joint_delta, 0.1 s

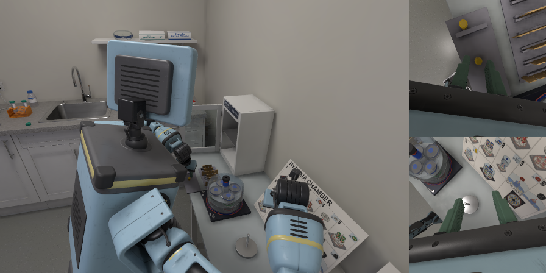R joints 127 84 -89 126 -78 68 3, 427 -314 292, 43 39 -81, 66 -75 -1, 50. L joints 95 54 -98 131 54 -91 -58, 390 257 49, 26 21 -94, 66 -75 1, 27. Torso joints 468. Base. Camera -72 -628 850, 47 74 -49, 85 -53 2

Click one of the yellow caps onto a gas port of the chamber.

L499498500499499500501500
